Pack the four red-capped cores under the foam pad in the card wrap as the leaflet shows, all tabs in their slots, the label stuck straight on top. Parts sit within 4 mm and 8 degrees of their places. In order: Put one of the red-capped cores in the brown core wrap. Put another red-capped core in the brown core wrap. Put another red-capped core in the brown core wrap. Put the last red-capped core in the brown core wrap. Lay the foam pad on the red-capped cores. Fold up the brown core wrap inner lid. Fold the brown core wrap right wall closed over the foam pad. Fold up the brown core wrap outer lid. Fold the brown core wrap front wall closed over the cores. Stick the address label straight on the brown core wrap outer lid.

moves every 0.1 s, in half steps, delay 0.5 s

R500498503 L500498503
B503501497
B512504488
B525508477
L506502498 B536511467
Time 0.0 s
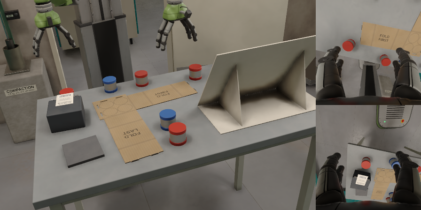C532 R383611553500600500585500552126t518426647i518574647m482574647r482426647e386574625 L506611547500600500415500448126t518574647i518426647m482426647r482574647e487570618

B543513461
B546514457
B545514458
B540512462
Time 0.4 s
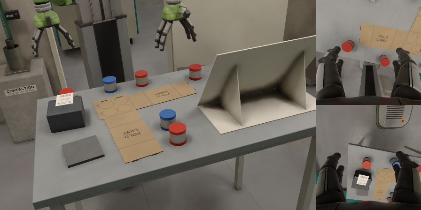C532 R381610552501600500587500549126t518426647i518574647m482574647r482426647e388574623 L504610542500600500413500451126t518574647i518426647m482426647r482574647e489570613

B532509470
B521506480
hold
hold
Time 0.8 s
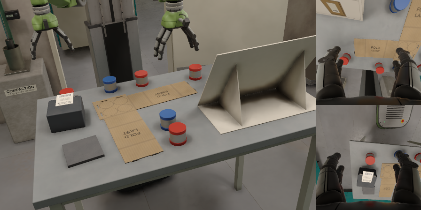C532 R383611543500600500592500540126t518426647i518574647m482574647r482426647e394574616 L504611520499600500408500460126t518574647i518426647m482426647r482574647e494570597

hold
hold
hold
hold
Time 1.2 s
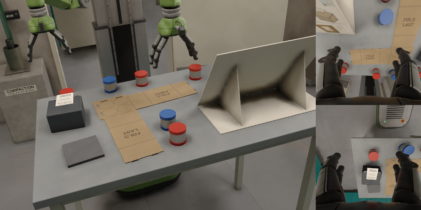C532 R382611537500600500594500533126t518426647i518574647m482574647r482426647e400574609 L501611505500600500406500467126t518574647i518426647m482426647r482574647e497570581

hold
hold
hold
hold
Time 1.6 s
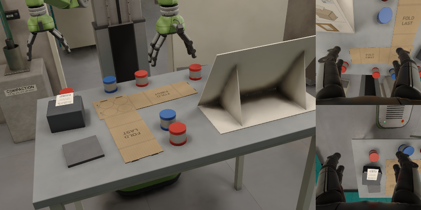C532 R381611539500600500594500533126t518426647i518574647m482574647r482426647e400574609 L500610507500600500406500467126t518574647i518426647m482426647r482574647e497570581

R505498504500498500500
R532498497500486500500
R562500490500472500500
R580500488500466500500
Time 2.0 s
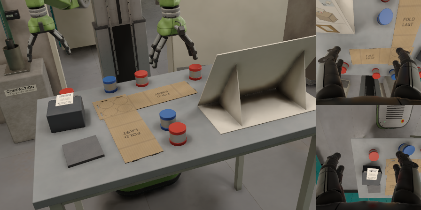C532 R382611538500600500594500533126t518426647i518574647m482574647r482426647e400574609 L501611506500600500406500467126t518574647i518426647m482426647r482574647e498570581

R583500490500464500500
R585500491499462498500
R585500491499462498500
R583502490499462498500e507496483
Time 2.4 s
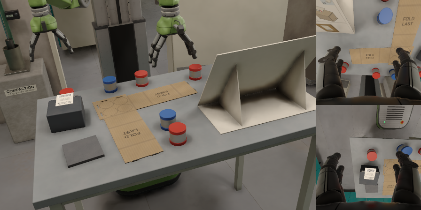C532 R386611538500600500592500539126t518426647i518574647m482574647r482426647e400574609 L501611507500600500406500467126t518574647i518426647m482426647r482574647e497570581

R582504488499462498500e510494480
R584506487499462498500e511490477
R585508488499464498500e514494475
R583510490499464498500e517500473
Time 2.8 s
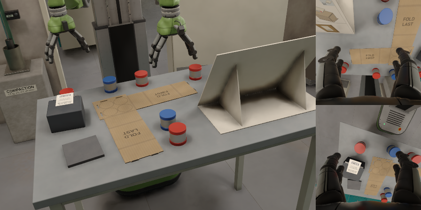C532 R403611535499600500578500562126t518426647i518574647m482574647r482426647e401574608 L501611506500600500406500467126t518574647i518426647m482426647r482574647e497570581

R582514488499462498500e521506471
R582516488499462498500
R581518489500462497500
R579524490500464497500
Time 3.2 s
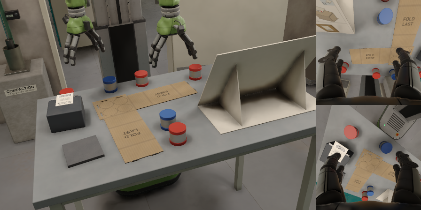C532 R423613531499600500556500583126t518426647i518574647m482574647r482426647e404572603 L501611507500600500406500467126t518574647i518426647m482426647r482574647e497569581

R576530490499462498500
R573536489499462498500
R569544490499464498500
R562554490498464497500
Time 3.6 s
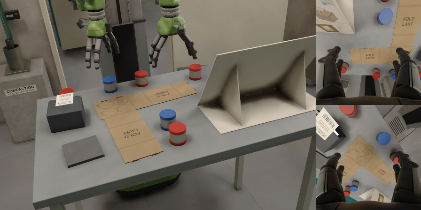C532 R440616529499600501531500595126t518426647i518574647m482574647r482426647e409573597 L501611507500600500406500467126t518574647i518426647m482426647r482574647e497570581

R553560492498462497500
R543568494499462498500
R531574495499462498500
R520580498498462497500
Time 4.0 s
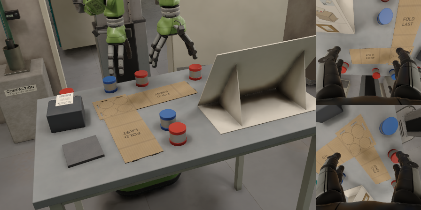C532 R454623527499600501508499600126t518426647i518574647m482574647r482426647e414574592 L501611507500600500406500467126t518574647i518426647m482426647r482574647e497570581

R510578500498466497500
R503550500499478498500
R498518501
hold
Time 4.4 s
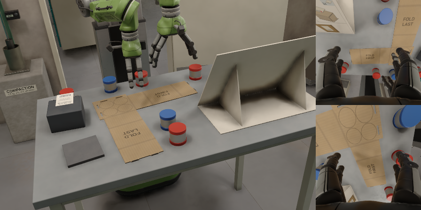C532 R464636525499600501481499598126t518426647i518574647m482574647r482426647e419578588 L501611507500600500406500467126t518574647i518426647m482426647r482574647e497570581

hold
hold
hold
hold
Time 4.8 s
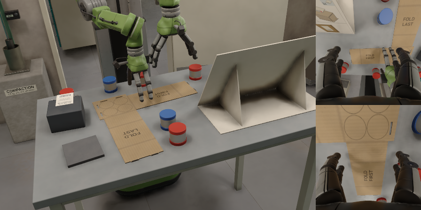C532 R467649524499600501461499592126t518426647i518574647m482574647r482426647e421581586 L501611506500600500406500467126t518574647i518426647m482426647r482574647e497570581

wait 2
R498518501
R500538500
R500544500
R502534499497500500500
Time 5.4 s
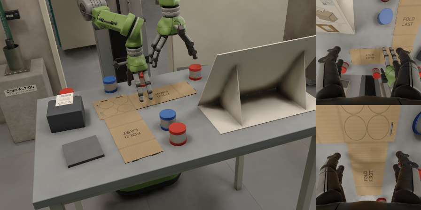C532 R467649524500600500461500592126t518426647i518574647m482574647r482426647e421582587 L501611507500600500406500467126t518574647i518426647m482426647r482574647e497570581

R498520501
hold
R500498503
hold
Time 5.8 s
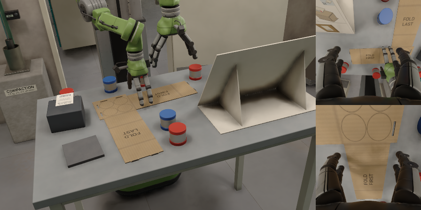C532 R467655524500600501461499592126t518426647i518574647m482574647r482426647e421583586 L501611507500600500406500467126t518574647i518426647m482426647r482574647e497570581

hold
hold
Rt500505500i500495500m500495500r500505500
Rt500511500i500489500m500489500r500511500
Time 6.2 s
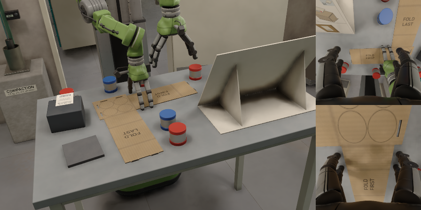C532 R467658524500600500461500592126t518426647i518574647m482574647r482426647e421584586 L501611507500600500406500467126t518574647i518426647m482426647r482574647e497570581

Rt500512500i500488500m500488500r500512500
Rt500510500i500489500m500489500r500511500
Rt500502501i500499501m500498501r500501501
Rt500503502i500490502m500490502r500509502
Rt500504501i500488502m500488502r500511502
Rt500506500i500486501m500486501r500513501
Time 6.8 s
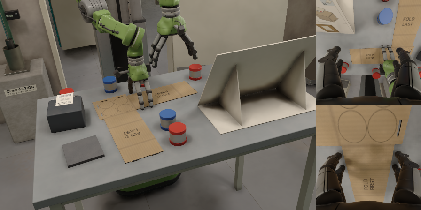C532 R467658524500600500461500592122t518431647i518569647m482569647r482431647e421584586 L501611506500600500406500467126t518574647i518426647m482426647r482574647e497570581

Rt500507500i500486501m500486501r500513500
Rt500506501i500487501m500487501r500514501
Rt500506501i500485501m500485501r500516501
R507502495500502500500t500507501i500484501m500484501r500517501
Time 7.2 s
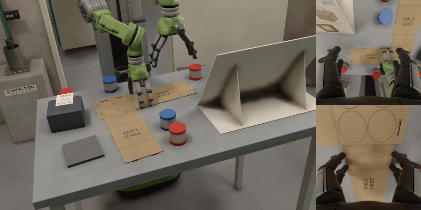C532 R467657524500600499461501592108t518438648i518563647m482563647r482438648e421584586 L501611507500600500406500467126t518574647i518426647m482426647r482574647e497570581

R520502486500504500500
R529502479500506500500
R533502477499508498500
R533502477499508498500
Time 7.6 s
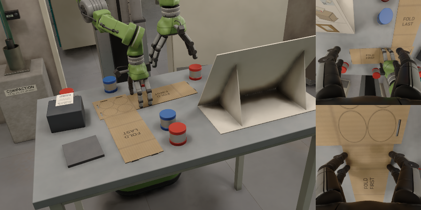C532 R467657524500600500461500592097t518443648i518557648m482557648r482442648e421584586 L501611507500600500406500467126t518574647i518426647m482426647r482574647e497570581

R526502481500506500500
hold
hold
hold
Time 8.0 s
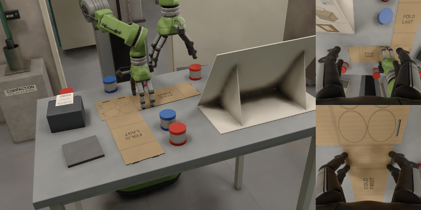C532 R471657520500600500465500594097t518444648i518557648m482557648r482442648e426581581 L501611507500600500406500467126t518574647i518426647m482426647r482574647e497570581

L522498524t500497500i500503500m500503500r500497500
L547498545t500492500i500509500m500509500r500491500
L559500566500498500500t500488500i500512500m500512500r500488500
L560500577t500489500i500511500m500511500r500489500
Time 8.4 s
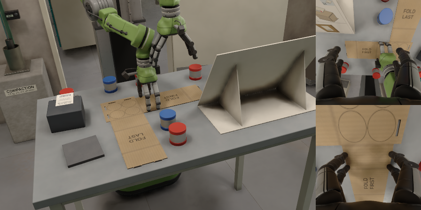C532 R476657517500600500468500595097t518443648i518556648m482556648r482442648e429580577 L501611507500600500406500467126t518574647i518426647m482426647r482574647e497570581

L553504588t500492500i500511500m500511500r500489500
R500502503 L546506595t500494500i500511500m500511500r500489500
R504502499 L538510598t500495500i500511500m500511500r500489500
R510504493499502498500 L535514598503498500500t500495500i500511500m500511500r500489500e503498586
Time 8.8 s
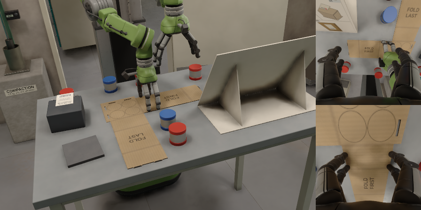C532 R476657517500600500468500595097t518443648i518556648m482556648r482442648e429580577 L507611512500600500406500467121t518569647i518432647m482432647r482568647e501575587

R513504491499504498500 L530520597t500493500i500511500m500511500r500489500e497498588
R515504490 L525528597t500492500i500511500m500511500r500489500e491502590
R514506488500504500500 L518540595502498499500t500491500i500505500m500505500r500495500e485508589
R514506488 L512548590t500491500i500504500m500504500r500496500e481508587
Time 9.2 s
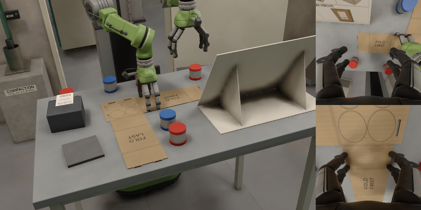C532 R476657517500600500468500595097t518443648i518556648m482556648r482442648e429579577 L517611528500600499406499466099t518558647i518444647m482444647r482556647e503577599

R508506494499502498500 L506564577t500491500e479514577
L500578562t500496499i500512498m500512498r500487498e481522563
L497584541502498499500t500499500i500501500m500501500r500499500
L499578523t500499500
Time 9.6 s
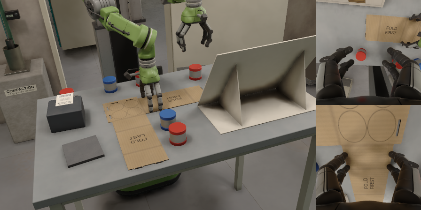C532 R479657515500600500470500595097t518444648i518556648m482556648r482442648e433577573 L524616550500600499406499465075t518549647i518458647m482458647r482542647e502579623

L499548508
L498518504t500498500
L498502501
hold
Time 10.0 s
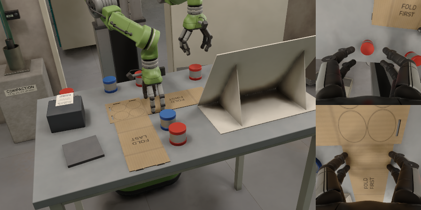C532 R480657514500600500471500596097t518444648i518556648m482556648r482442648e434576572 L525628564500600499407500465063t518540647i518462647m482462647r482538647e499582635

hold
Rt500502501i500491502m500491502r500511502 L500498500
Rt500492500i500505501m500505501r500497501
Rt500487499i500515499m500515499r500486499
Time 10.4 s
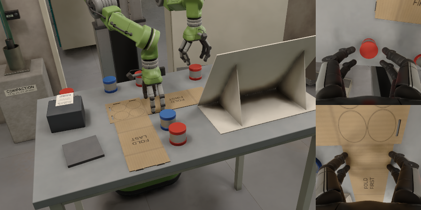C532 R480657513500600500471500596097t518444648i518556648m482557648r482442648e434576572 L525639567500600500407500464062t518540647i518461647m482461647r482539647e497586638

Ri500517498m500517498r500484498
Rt500485497i500518497m500517497r500483497
Rt500493499i500512497m500511497r500493499
Rt500497500i500507498m500507498r500499500
Rt500502500m500503499
Ri500501499m500501500
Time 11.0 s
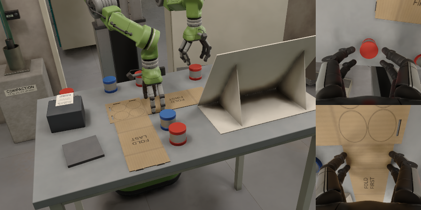C532 R481657513500600500471500596106t518438649i518559649m482560649r482440649e434576572 L525639567500600500407500464062t518539647i518461647m482461647r482539647e497586638

Ri500499500m500498501
Ri500497501m500497501
Rm500496501
Ri500496501m500495501
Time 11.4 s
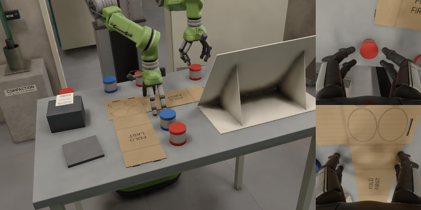C532 R481658513500600500471500596126t518426647i518578645m482579645r482425646e434576572 L525639567500600500407500464062t518539647i518461647m482461647r482539647e497586639

Ri500495502m500494502
Ri500494502m500494502 L498502501
Ri500494502m500494502 L499520498
Ri500494502m500494502 L498540497
Ri500494502 L498548497
Rm500495502 L499546498
Ri500495502 L498528501
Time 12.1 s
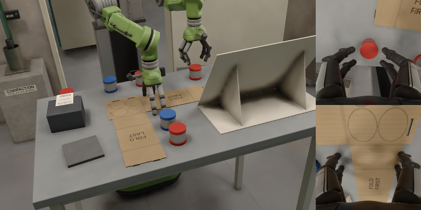C532 R480658514500600500471500596126t518427646i518577645m482576645r482427647e433577572 L525639567500600500407500464062t518539647i518461647m482461647r482539647e497586639

Ri500495502
Rm500495502 L498500501
Ri500495502 L500500500500500500500
Ri500495502m500496502
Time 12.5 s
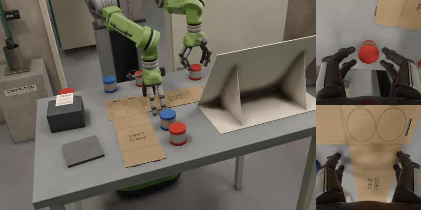C532 R480658514500600500471500596126t518427646i518574646m482574646r482427647e434576572 L525646566500600500407500464062t518539647i518461647m482461647r482539647e497588638

L498498501
Ri500495502 L498498501t500498500i500502500m500502500r500498500
Lt500492500i500508500m500508500r500492500
Lt500488500i500512500m500512500r500488500
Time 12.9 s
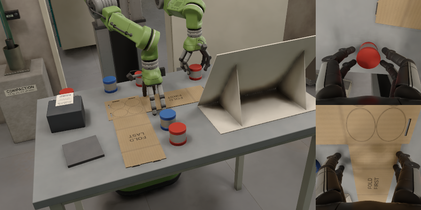C532 R480658514500600501471499596126t518427646i518573646m482573646r482427647e434576572 L525650566500600500407500463062t518539647i518461647m482461647r482539647e497589638

Lt500488500i500512500m500512500r500488500
hold
Ri500495502 Lt500496499i500506499m500506499r500494499
Lt500493498i500511497m500511497r500489497
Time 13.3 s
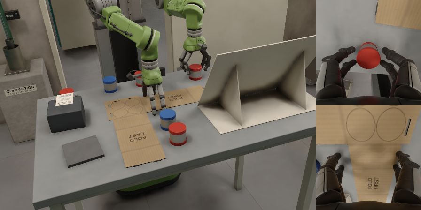C532 R480658514500600501471499596126t518427646i518573646m482573647r482427647e434576572 L525650566500600500407500463061t518538647i518462647m482462647r482538647e497589638

Lt500489496i500516494m500517494r500484494
Lm500516495r500484495
Li500514496
Lr500486496
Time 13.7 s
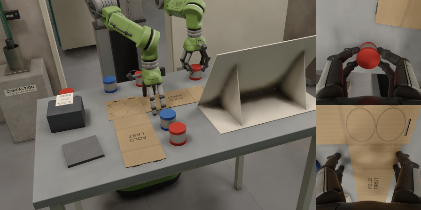C532 R480658514500600501471499596126t518427646i518573647m482573647r482427647e434576572 L525650566500600500407500463037t518527647i518473647m482473647r482527647e497589638

hold
hold
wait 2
L498496501
hold
